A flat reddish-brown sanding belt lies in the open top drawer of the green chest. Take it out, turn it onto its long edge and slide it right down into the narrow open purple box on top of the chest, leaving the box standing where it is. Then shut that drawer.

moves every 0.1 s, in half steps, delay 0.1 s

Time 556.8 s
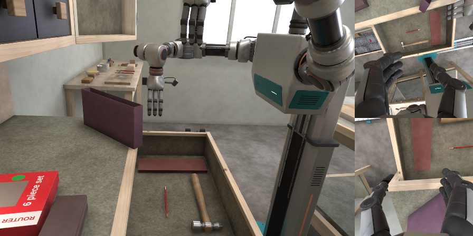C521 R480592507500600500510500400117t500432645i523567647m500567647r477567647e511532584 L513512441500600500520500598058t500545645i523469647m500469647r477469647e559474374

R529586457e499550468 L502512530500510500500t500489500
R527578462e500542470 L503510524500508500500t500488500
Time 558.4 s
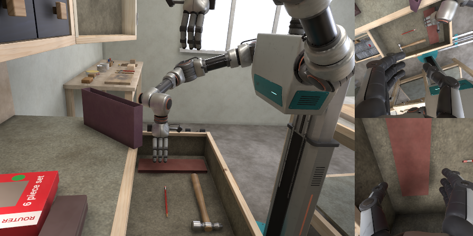C521 R488642496501600500510500400118t500431645i523567647m500567647r477567647e514558571 L514516449500600500529500596038t500529645i523473646m500473646r477473646e555474379

R500564500t500504500i500497500m500497500r500497500
R500546500t500510500i500492500m500492500r500492500
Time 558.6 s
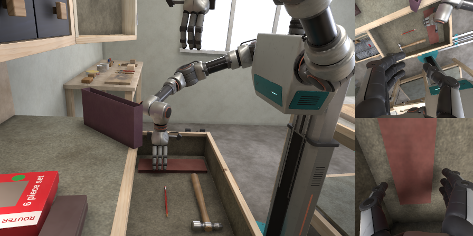C521 R488650496501600500510500401117t500431645i523567647m500567647r477567647e516563569 L514516449500600500529500596038t500529645i523473646m500473646r477473646e555474379

R500532500t500513500i500488500m500488500r500488500
R500516500i500488500m500488500r500488500
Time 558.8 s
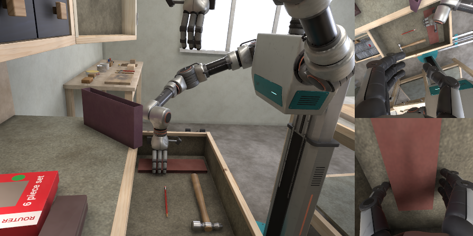C521 R488655496500600500510500401106t500437645i523561647m500561647r477561647e517566568 L514516449500600500529500596038t500529645i523473646m500473646r477473646e555474379

R500504500t500506500i500490500m500490500r500490500
Rt500504502i500496501m500496501r500496501
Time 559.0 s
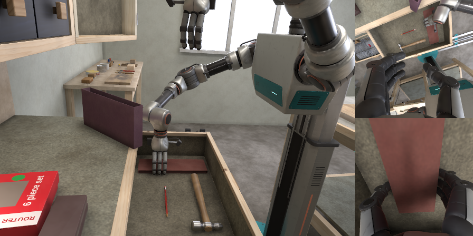C521 R488655496500600500510500401095t500442645i523555647m500555647r477555647e517567567 L514516449500600500529500596038t500529645i523473646m500473646r477473646e555474379

Rt500515502i500493501m500493501r500493501
Rt500525501i500489501m500489501r500489501
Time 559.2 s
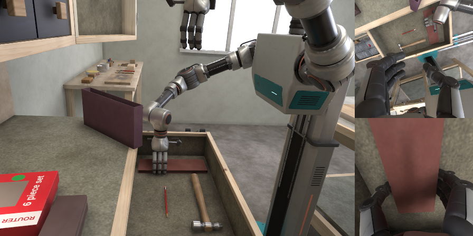C521 R488655495500600499510499401094t500441646i523554647m500554647r477554647e517567567 L514516449500600500529500596038t500529645i523473646m500473646r477473646e555474379

hold
Rt500527498i500484500m500484500r500484500
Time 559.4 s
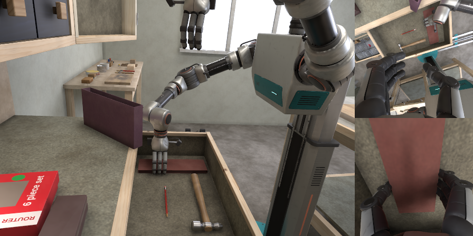C521 R488655496500600500510500401092t500444646i523554647m500554647r477554647e517567567 L514516449500600500529500596038t500529645i523473646m500473646r477473646e555474379

hold
R501500503i500483500m500483500r500483500
R503482504i500484500m500484500r500484500
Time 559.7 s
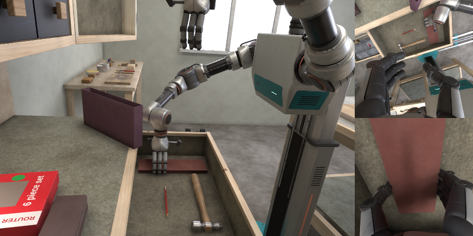C521 R488655495500600499510499401091t500444645i523553647m500553647r477553647e517567567 L514516449500600500529500596038t500529645i523473646m500473646r477473646e555474379

R506458501
R509432500 L500502504
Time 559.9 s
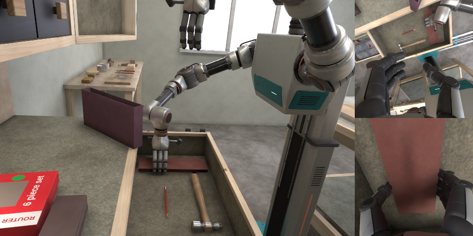C521 R488653496500600500510500400091t500444645i523552647m500552647r477552647e517566568 L514516449500600500529500596038t500529645i523473646m500473646r477473646e555474379

R509414500 L500508509
R504402500 L499512511
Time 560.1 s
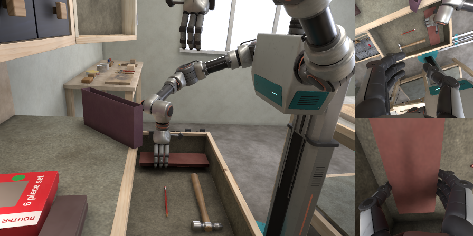C521 R489644496499600500510500401091t500444645i523552647m500552647r477552647e516563571 L514516450500600500529500596038t500529645i523473646m500473646r477473646e554474379

R503398499 L496514512
R502404496496502500500e488450519 L495516513e494498508
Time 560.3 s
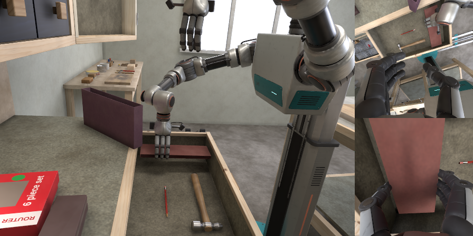C521 R490633496499600500510500401091t500444645i523552647m500552647r477552647e514558573 L513518451500600500529500596038t500529645i523473646m500473646r477473646e553475380

R504416493489502499500e494460524 L496518516e493498510
R503434490479504501500e505480539 L497518519e490502511
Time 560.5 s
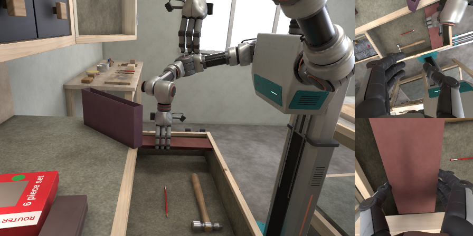C521 R490623495499600497509497400091t500444645i523552647m500552647r477552647e513552575 L513520453500600500529500596038t500529645i523473646m500473646r477473646e553475381

R505454491470506502500e513498552 L496522521e489504512
R505460491465508502500 L495524522
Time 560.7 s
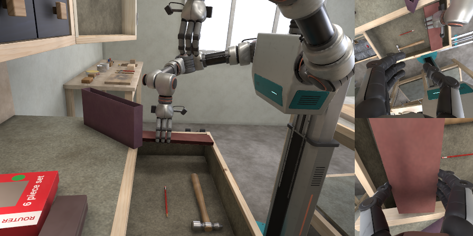C521 R490616494498599487508488401091t500444645i523552647m500552647r477552647e513550579 L513522455500600500529500596038t500529645i523473646m500473646r477473646e551475382

R506462489463508501500 L495526522
R506464488465506502500 L497528523
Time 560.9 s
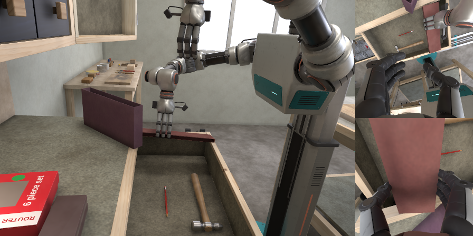C521 R491612492496596474505474403091t500444645i523552647m500552647r477552647e515550586 L512525458500600500529500596038t500529645i523473646m500473646r477473646e550475383

R507462486464506504500 L497528523
R507462486464506504500 L495528522501500503500
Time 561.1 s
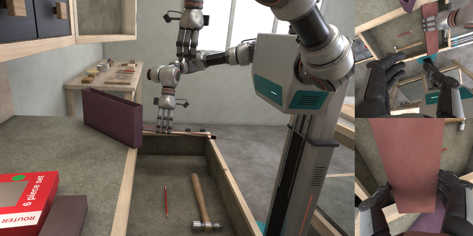C521 R492608491494592461503462408091t500444645i523552647m500552647r477552647e517552592 L511528460500600500529500596038t500529645i523473646m500473646r477473646e548476385

R505464487464506504500 L497530523502500505500
R504464488464508504500 L497530523503500506500
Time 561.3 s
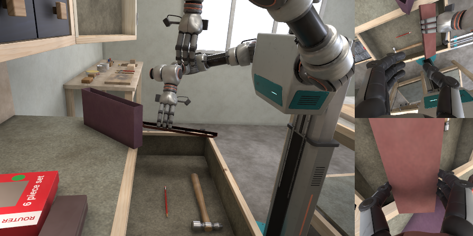C521 R492603489492586449501449414091t500444645i523552647m500552647r477552647e520554597 L511531463499600500529500596038t500529645i523473646m500473646r477473646e546477387

R503464490462508503500 L495528522503500506500
R500464491462506503500 L496528521503500508500
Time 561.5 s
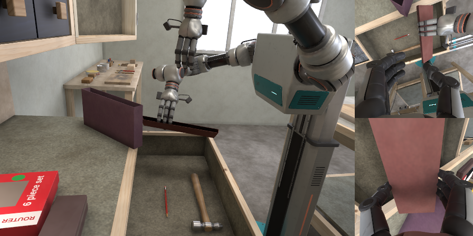C521 R493599487489578438499438422091t500443645i523552647m500552647r477552647e523556601 L510535465496600501529500596038t500529645i523473646m500473646r477473646e545478388

R499464493464506504500 L498530521503500508500
R498464495464506504500 L497528519503500506500
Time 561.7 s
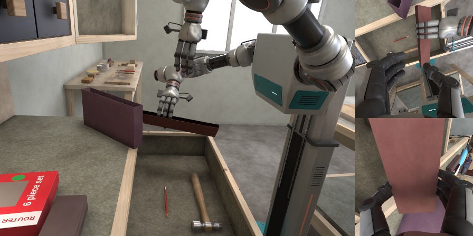C521 R493595486486568428499428431091t500443645i523552647m500552647r477552647e527559605 L510538468493600502529500596038t500529645i523473646m500473646r477473646e544479389

R496464495464506504500 L498524517502500505500e495500509
R495464493464506504500 L496522516502500505500e496498512
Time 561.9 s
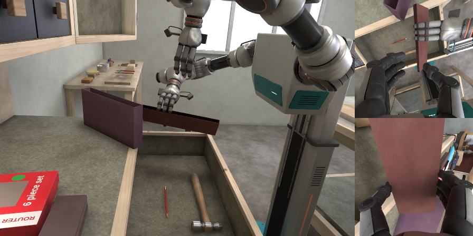C521 R492590485483558420498419442091t500443645i523552647m500552647r477552647e530562609 L510541470491600503529500596038t500529645i523473646m500473646r477473646e543480390

R494464495464508504500 L499520515502502505500
R493464496462508503500 L500520513502500505500
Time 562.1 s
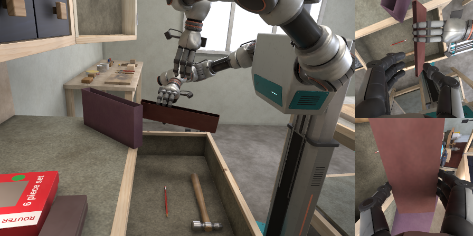C521 R491586485481546414498412453091t500443645i523552647m500552647r477552647e534565611 L509544472489599503529500596038t500529645i523473646m500473646r477473646e542479391

R492464498462506503500 L499518511502500505500
R489464499464506504500 L498514508
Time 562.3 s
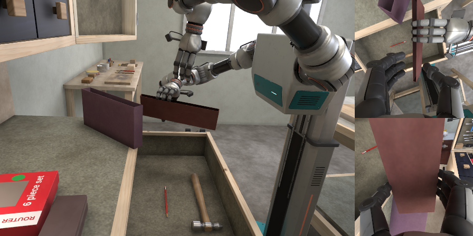C521 R491581484478534409498406466091t500443645i523552647m500552647r477552647e538570612 L509546473487599504529500596038t500529645i523473646m500473646r477473646e542480392

R488464498464508504500 L499510506501500503500
R489468499467508503500 L499510506
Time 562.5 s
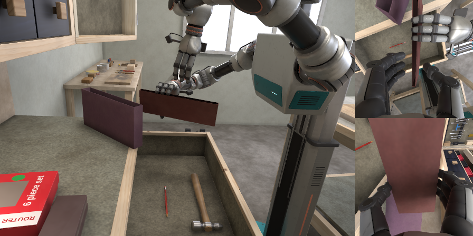C521 R489577484475521405498402479091t500443645i523552647m500552647r477552647e542576612 L509547474486599504530500595038t500529645i523473646m500473646r477473646e541480392

R491472500471506503500 L500508504
R492480498478504504500
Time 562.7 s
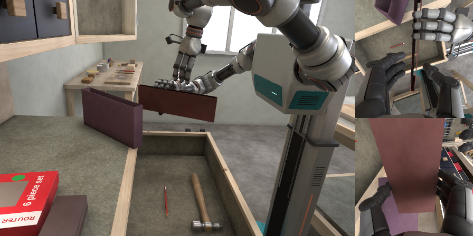C521 R488573484472510404499400490091t500443645i523552647m500552647r477552647e546583610 L509548475485599504530500596038t500529645i523473646m500473646r477473646e541480393

R494486499485504503500
R498492499491502500500
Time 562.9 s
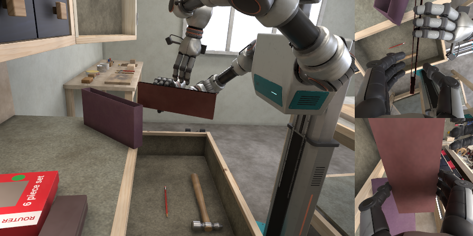C521 R487571484471502404500400498091t500443645i523552647m500552647r477552647e550589606 L509548475485599504530500596038t500529645i523473646m500473646r477473646e541481393

R501498498
hold
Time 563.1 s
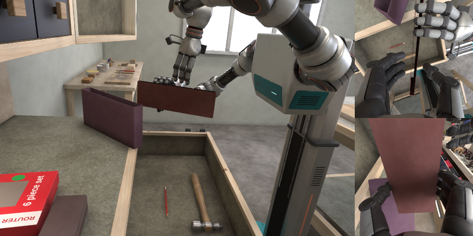C521 R487570484471500404500400500091t500443645i523552647m500552647r477552647e551591605 L509548475485599504530500596038t500529645i523473646m500473646r477473646e541481393

hold
L497514501501500503500
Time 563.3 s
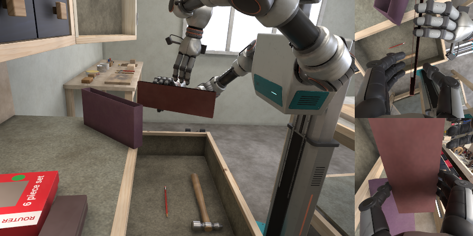C521 R487570484471500404500400500091t500443645i523552647m500552647r477552647e552591605 L509548475485599504530500596038t500529645i523473646m500473646r477473646e541481393

L496530503
L495536502
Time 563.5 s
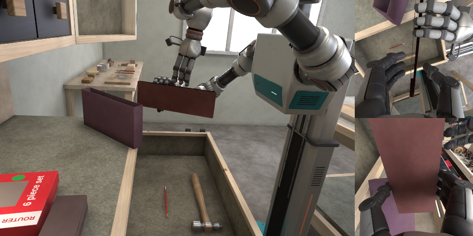C521 R487570484470500404500400500091t500443645i523552647m500552647r477552647e552591605 L508551475484599505530500595038t500529645i523473646m500473646r477473646e540481393

L494536503t500497500i500502500m500502500r500502500
L495532502t500491500i500508500m500508500r500508500
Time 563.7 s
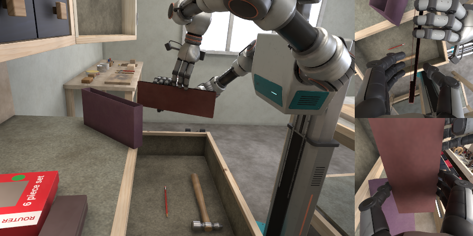C521 R487570484470500404500400500091t500443645i523552647m500552647r477552647e552591605 L508555475484599505530500596038t500529645i523473646m500473646r477473646e539483393

L497524501t500488500i500511500m500511500r500511500
L499512502t500488500i500512500m500512500r500512500
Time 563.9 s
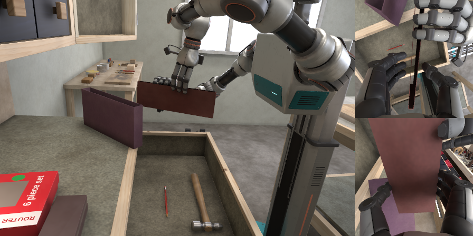C521 R487570484470500404500400500091t500443645i523552647m500552647r477552647e552591605 L507558476484599505530500596030t500525645i523477646m500477646r477477646e538485394

Lt500497499i500501500m500501500r500501500
Lt500490496i500505498m500505498r500505498
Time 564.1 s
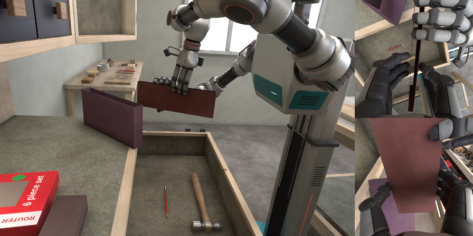C521 R487570484470500404500400500091t500443645i523552647m500552647r477552647e552591605 L507559476484599505530500595016t500518645i523484647m500484647r477484647e537485394

Lt500496500i500504500m500504500r500504500
Lt500493498i500504499m500504499r500504499
Lt500485494i500508498m500508498r500508498
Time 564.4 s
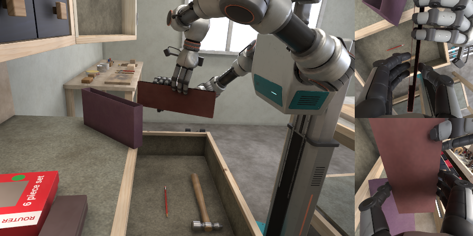C521 R487570484470500404500400500091t500443645i523552647m500552647r477552647e552591605 L507559476484599505530500595013t500516644i523485646m500485646r477485646e537485394

Rt500520500i500490500m500489500r500489500 Lt500477488i500511495m500511495r500511495
R497500501t500507500i500496500m500496500r500496500 L498500499t500478489
R497500505t500499500i500501500m500501500r500501500 L494500499i500512495m500512495r500512495
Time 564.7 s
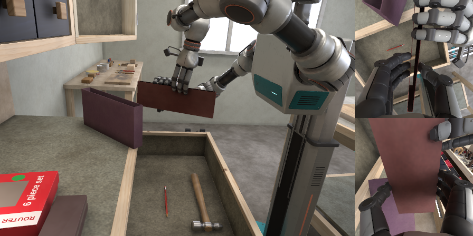C521 R487570484470500404500400500091t500443645i523552647m500552647r477552647e552591605 L507559476484599505530500596011t500515644i523486646m500486646r477486646e537485394

R505500525t500499500i500501500m500501500r500502500 L496500500i500511496r500512496
R519502546t500499500i500502500m500502500r500502500 L496498500
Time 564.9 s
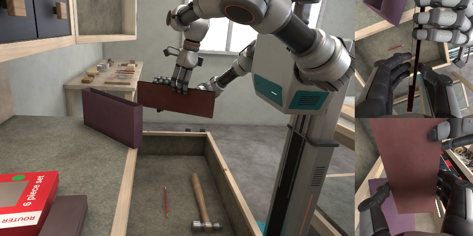C521 R486570485470500404500400500093t500442645i523553646m500553646r477553646e552591605 L506559476484599505530500595010t500514644i523487646m500486646r477486646e537486394

R539510559502500501500t500499500i500501500m500502500r500502500 L480488503499502502500i500509497m500511496r500514495
R559518560503498499500t500496500i500505500m500505500r500505500 L461478506496506503500e495492518
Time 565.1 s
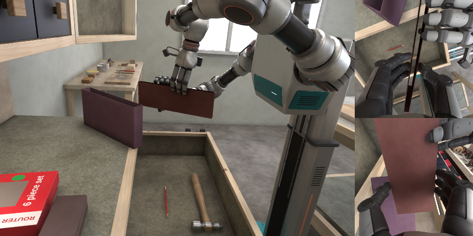C521 R488570489470500404500400500096t500440644i523554646m500554646r477555646e555591609 L506559476484599505530500595010t500514644i523487646m500486646r477486646e537486394

R573532533504496500500t500492500i500510500m500510500r500510500 L439470509494510503500e491492529
R582544507505496498500m500509500r500509500 L420464510493514505500i500511495r500512495e488498536
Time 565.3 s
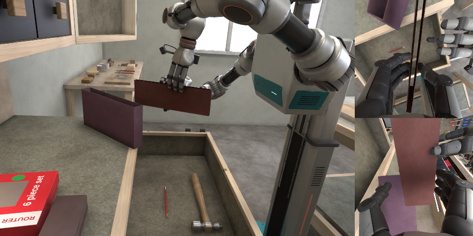C521 R495572496471502404499400498098t500440645i523556646m500556646r477556646e563590615 L502557476484599504532501595010t500514644i523487646m500486646r477486646e537485396

R587550493508496497500t500496500i500506500 L409464511493516505500e484502544
R588550492508496497500 L401468512493516505500e480506551
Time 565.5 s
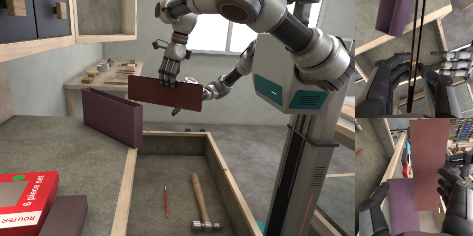C521 R504577498472504404499400496111t500434645i523563647m500563647r477563647e569591619 L493553477482598502537505593010t500514644i523487646m500486646r477486646e535485400

R588550492508496497500 L399472513492518507500e479510557
R588548492508494497500 L399478513492518507500e478514563
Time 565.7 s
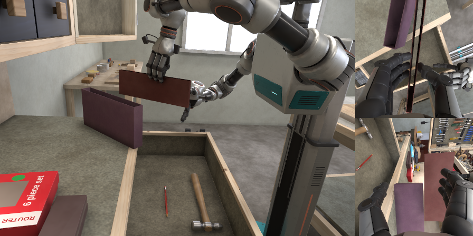C521 R514583496473507404498400493113t500433644i523565647m500564647r477564647e575590622 L482549478481598501543507590010t500514644i523487646m500486646r477486646e533486406

R588548492508494497500 L398484514492516507500
R588550492508496497500 L396490513491516509500
